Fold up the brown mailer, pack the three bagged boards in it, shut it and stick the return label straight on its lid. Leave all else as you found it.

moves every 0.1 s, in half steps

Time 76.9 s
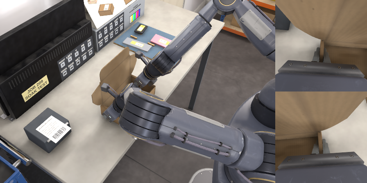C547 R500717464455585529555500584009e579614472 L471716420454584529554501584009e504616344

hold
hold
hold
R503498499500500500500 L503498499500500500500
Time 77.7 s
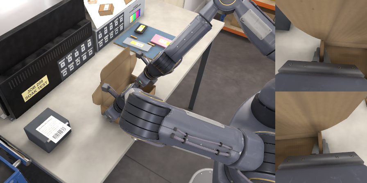C547 R500716464455584530555500584009e579614472 L471716420453583529554501584009e504616344

hold
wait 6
R503500499
R503502499
hold
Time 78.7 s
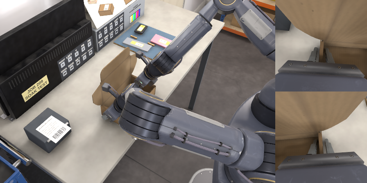C547 R500716464455584530555500584026e579614472 L471716420453583529554502584026e504616344

hold
R504522499504500506495 L501526492505500504495
R505542498507498511500 L504548489509498505500
R506552496506498508500 L507560486
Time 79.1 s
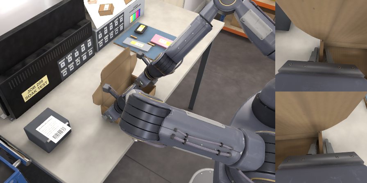C547 R500716464452582531554500584022e578614472 L471716421452582531554500584021e504617344

R505560498504498506495 L505566487503500503495
R509564499 L504570482
R512568502503506503495 L505572480507488498495
L505574480
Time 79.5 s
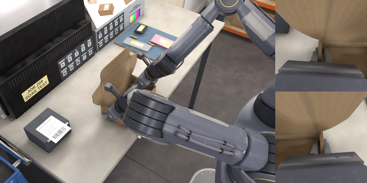C547 R499716464450581530552500585016e577615471 L471716421450581531558504581017e504617346

R493506502499500497500 L492508504501500498500
L493508502
R498512495501500504504 L507516498508496496496
hold
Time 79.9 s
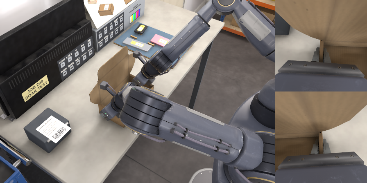C547 R498717465455585528553500585013e578614471 L469716421453584528557504582011e505615346

L506504500506504508497
L506506502
R498506499504500508508 L506508502502504507516
hold
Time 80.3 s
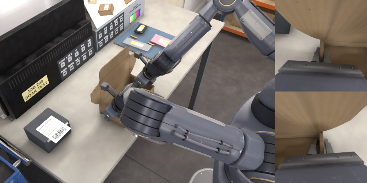C547 R498716464452583528552500586025e578614472 L469716421452582530557503582009e505615346

hold
hold
hold
hold
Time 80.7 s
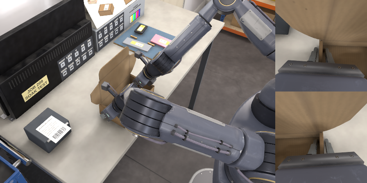C547 R498716464452583528551501586026e578614472 L470716422452582531558504581026e505615346

R513490494504502506500 L511492493504498506500
R529460483506504508500 L528462480506498506500
R541432474509504512500 L540434472510498508500
R546420472507506511500 L542422471511498506500
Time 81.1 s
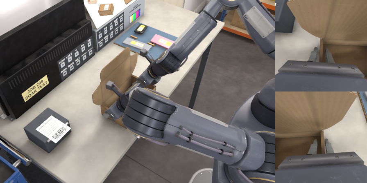C547 R503708461449580531553501585026e582607471 L475708418450580533558502582026e507609340

R564434481503504503520 L534428453507498505500
R597458496496502492500 L520438420
R615472505490500486540 L512450400497504497500
R612478508489500483500 L511464404488514492500
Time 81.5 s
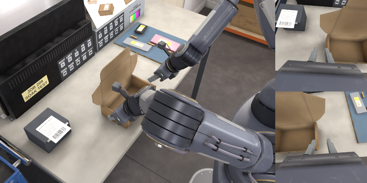C547 R518698459451581532555500584039e596594471 L479696406449578535557501582026e518595326

R601482509491500484534 L508472412483520489500
R582490514492500487500 L505478425485520488500
R565496521491500488500 L503482439485518488500
R553498523491500488500 L502486446484520490500e515500452
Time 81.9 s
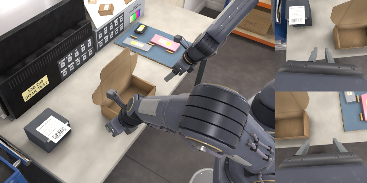C547 R539695462460588525554501584080e610586472 L480690386461586532569505572026e531584319

R551498525492500487500 L507488445484522490500e507514439
R555502537492498487500 L507488432481524487500e508518435
R559510561490498481500 L507482415474532482500e518516438
R561516584487500478500 L509476399471538479500
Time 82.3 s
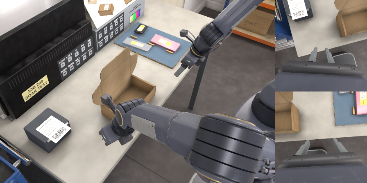C547 R551695471470593519554500584080e620584474 L481687371475594524582507557026e534587305

R564520595485500476500 L508474388469542478500
R566520600483498475500 L508474388469542478500
R567520603482498472500 L507482426480528484500
R563518597483498475500 L504494472
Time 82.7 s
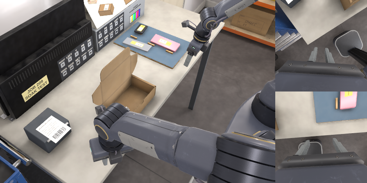C547 R564700492488599507554501584080e630590482 L482682351493599511595503533026e538587299

R542512562491498484500 L501500496496502499500
R517504519
hold
hold
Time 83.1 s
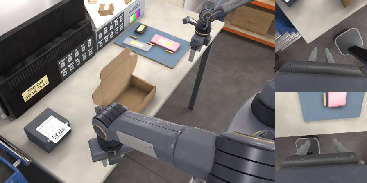C547 R570701500495600502553501584080e632593486 L482682350494599509595503532026e538587299

hold
hold
hold
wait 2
B503499500
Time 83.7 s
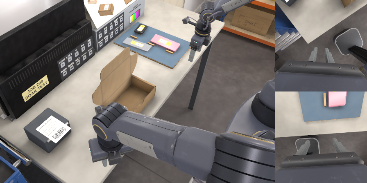C547 R570701500495600503553500585080e632593485 L482682350494599509595503532026e538587299

B512495500
B525490499
B539485499
R498504506 B549481499
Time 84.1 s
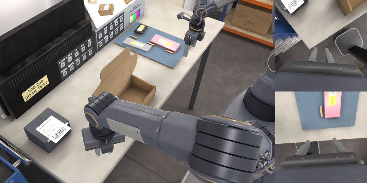C547 R562701511495600503554500584080e626593494 L475682361494599509595503531026e531587308

L499500504 B553479500
B555479500
B555479500
B548482499
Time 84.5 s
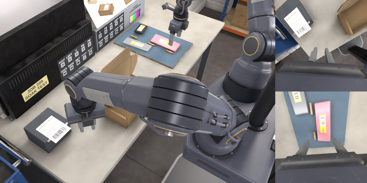C547 R547702532495600502554500584080e611593515 L459682382494599509595503531026e517587328

B539485499
B528490500
B514495500
hold
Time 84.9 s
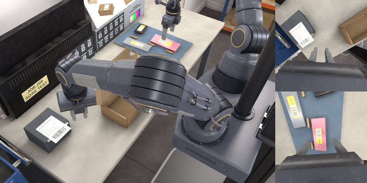C547 R541702541495600502554501584080e604593525 L453682391494599509595503531026e509587339

hold
hold
hold
hold
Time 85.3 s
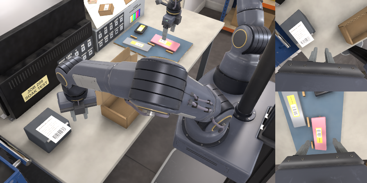C547 R541701540495600503554500584080e604593525 L453682391494599509595503531026e509587339

hold
hold
R496502494507502492497
R491506490514502484500
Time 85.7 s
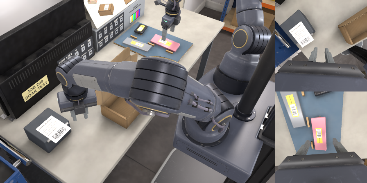C547 R541702540497600504554498584080e602593525 L454682391494599509595503531026e509587339

R486508491517502481500
R489510494517504481500
R495528496514504486500
R499544502509502493497
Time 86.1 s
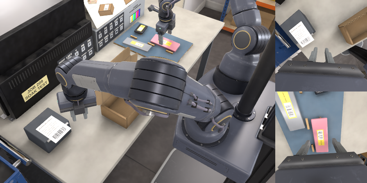C547 R538707538511598517555480581074e590595525 L453682391494599509595503531026e509587339

R504550506
R506544506501500498497
R507526505
hold
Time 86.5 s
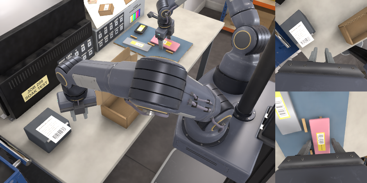C547 R539714540513598517554478581071e585600527 L453682391494599509595503531026e509587339

hold
R503500499500500500497
hold
R501498498500500500497
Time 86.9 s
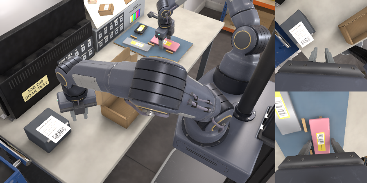C547 R539714540513598517554478581068e586600527 L453682391494599509595503531026e509587339

hold
R502498501502500501497
hold
R502500501499500502497
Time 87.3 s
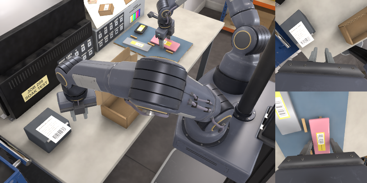C547 R539714540513598518555478581059e585600527 L453682391494599509595503531026e509587339

hold
R501498498500500500497
R501498498
hold
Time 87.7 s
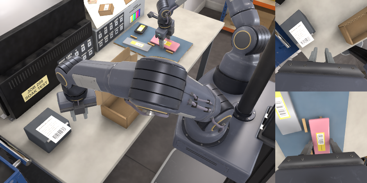C547 R539714540513598518555478581058e586600527 L453682391494599509595503531026e509587339

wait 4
R502496501
hold
hold
hold
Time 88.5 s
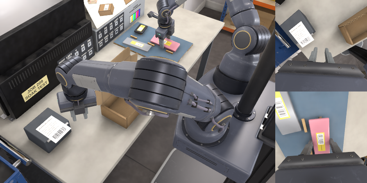C547 R539714540512598518555478581058e586600527 L453682391494599509595503531026e509587339

R501450492
R499408485500496500500
R496414464500480500500
R492450446496464499500
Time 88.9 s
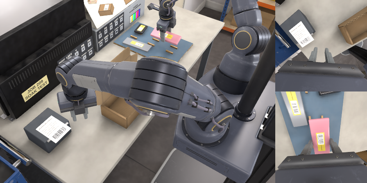C547 R538700534511598519546479586058e591592522 L454682391494599509595503531026e509587339

R488476432496454499500
R487486423496450499500
R487490417496446501500
R486492414496448501500
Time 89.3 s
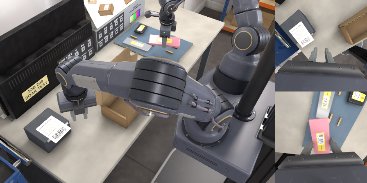C547 R535697518504598518511481598058e591588518 L453682391494599509595503531026e509587339

R487492412496448499500
R485492412496448499500
R486492414496448501500
R486492414496446501500
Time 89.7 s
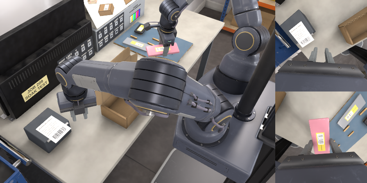C547 R531695499497599516472484595058e588587516 L453682391494599509595503531026e509587339

R486492414496448501500
R485494416496450499500e469510497
R480494414496448499500e460516499
R473494414496452501500
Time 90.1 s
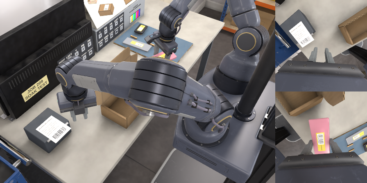C547 R528694483493599513442486580058e581589515 L453682391494599509595503531026e509587339

R458496411496464501500
R443500403498474499500
R436502405498480499500
R430502405497480501500
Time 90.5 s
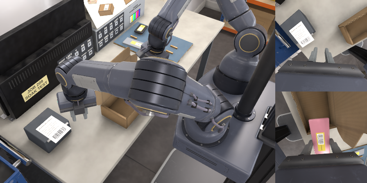C547 R516694463491599509425488565058e563594508 L453682391494599509595503531026e509587339

R430504409497480501500
R429504409499482502500
R426508410499488502500
R431512420
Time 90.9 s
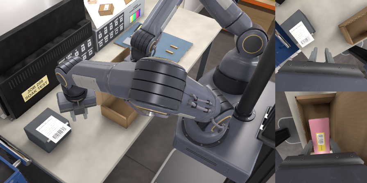C547 R498696441490599507418488555058e547602496 L453682390494599509595503531026e509587339

R458508451
R486502485
hold
hold
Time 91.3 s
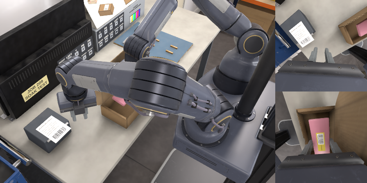C547 R494697437490599507418488555058e542605490 L453682391494599509595503531026e509587339

hold
hold
R502528501500500500500
R502558501
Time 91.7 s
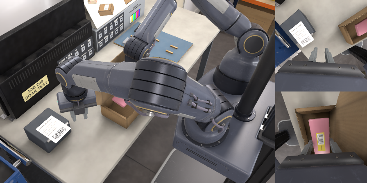C547 R494701437490599507418488555058e541606490 L453682390494599509595503531026e509587339

R502574501
R502568501
R504550501
R504532499500500500509
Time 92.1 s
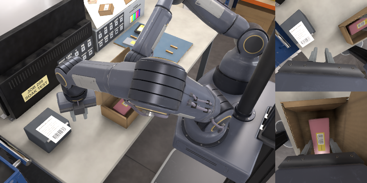C547 R494715437490599507418488555058e536614489 L453682390494599509595503531026e509587339

R504516501
hold
R502498501
hold
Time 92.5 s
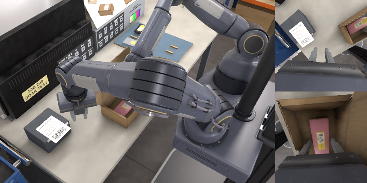C547 R494716437490599507418488555067e535615488 L453682390494599509595503531026e509587339

hold
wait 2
R502468501
R502440501e517476512
R502426501
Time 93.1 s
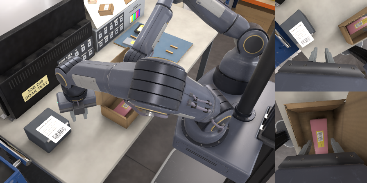C547 R493710437490599507418488555067e537612489 L453682390494599509595503531026e509587339

R510434508500502500503
R538450537498514499500
R570468572498526499505
R585474590498532499500
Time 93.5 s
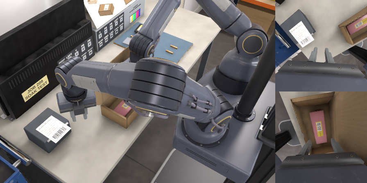C547 R501699445491599507423488563072e547603497 L453682390494599509595503531026e509587339

R588476593496534499500
R585476590496534499500
R586476592496534499505
R577480593498532499500
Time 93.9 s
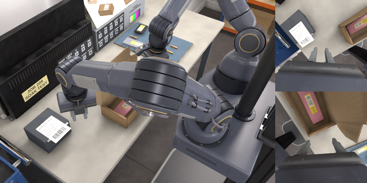C547 R519694464493600506441491580077e567592509 L453682391494599509595503531026e509587339

R568482601499536497500
R532492607497544497500
R496502618494552498500
R468512614494552498500
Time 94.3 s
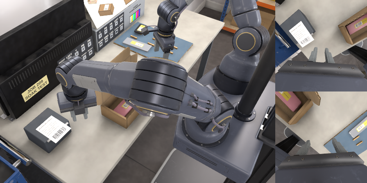C547 R526692487496600505470494595077e585588516 L453682391494599509595503531026e509587339

R456514612496552499500
R451516612498552499500
R452514610498550499500e482542532
R450514610496550499500
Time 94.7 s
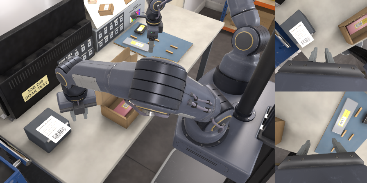C547 R516695511499600503508497600077e583595522 L453682391494599509595503531026e509587339

R449516612496550499500
R450516610498550499500
R452514604498548499500
R471506562499530502500
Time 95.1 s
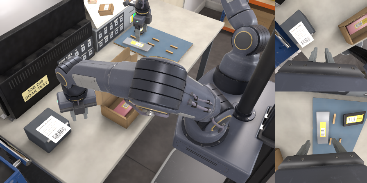C547 R506699535501600500544500590077e576607527 L453682391494599509595503531026e509587339

R490502522
hold
hold
hold
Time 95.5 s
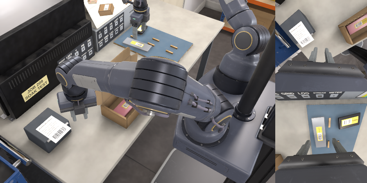C547 R504699538500600500548500588077e575608528 L453682391494599509595503531026e509587339

hold
R497522497
R495544496500498500500
R493556495
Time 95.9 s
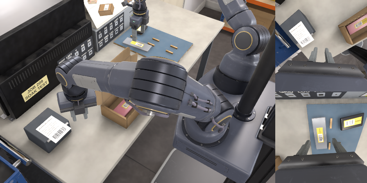C547 R504703538500600500548500588077e573610528 L453682391494599509595503531026e509587339

R492554497500498500500
R497552497
R501544498
R503526499
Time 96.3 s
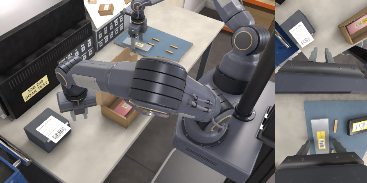C547 R502715537500600500547500588077e570617530 L453682391494599509595503531026e509587339

hold
hold
R502498501500500500497
hold
hold
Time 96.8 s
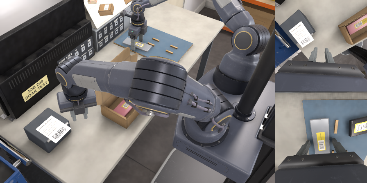C547 R502716537500600500547500588077e569618530 L453682391494599509595503531026e509587339

hold
hold
R503498499500500500497
hold
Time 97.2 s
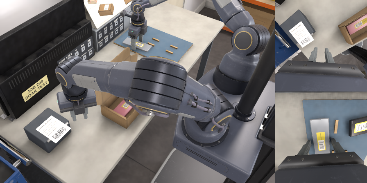C547 R502716537500600500547500588071e569618530 L453682391494599509595503531026e509587339

R503498499500500500497
hold
R502498501500500500497
hold
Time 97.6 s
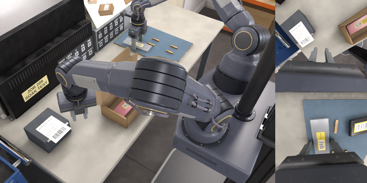C547 R502716537501600500547500588065e569618530 L453682391494599509595503531026e509587339

R502500501499500502497
hold
R503498499500500500497
hold
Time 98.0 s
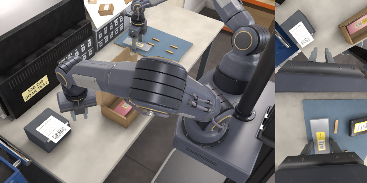C547 R502716537500600500547500588059e570618530 L453682391494599509595503531026e509587339

R501498498500500500497
hold
R502498501500500500497
hold
hold
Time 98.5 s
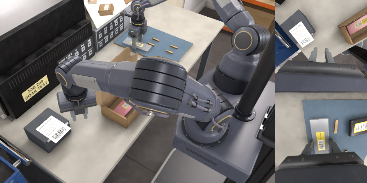C547 R502716537500600500547500588056e569618530 L453682391494599509595503531026e509587339

hold
hold
R505450493
R508404484500496500500
R518412462502478501500
